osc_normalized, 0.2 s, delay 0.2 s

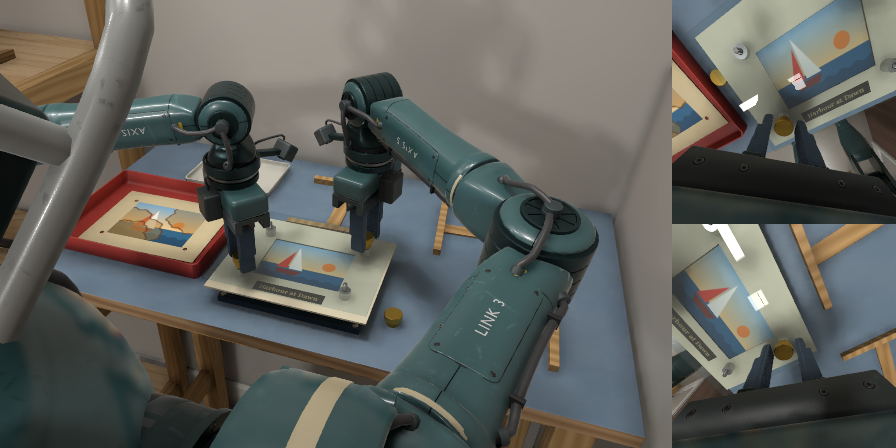R 566 -120 68, 1 -1 -100, 97 -25 1, 32. L 466 30 68, 0 -1 -100, -68 -74 1, 32. Base. Camera -81 -269 546, 79 24 -57, 30 -95 2

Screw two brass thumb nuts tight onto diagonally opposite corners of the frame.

[0.002, 0.002, -0.001, 0.001, 0.019, 0.709, 0.42, -0.003, -0.001, 0.001, -0.003, 0.001, 0.706, 0.42, 0.000, 0.000, 0.000]
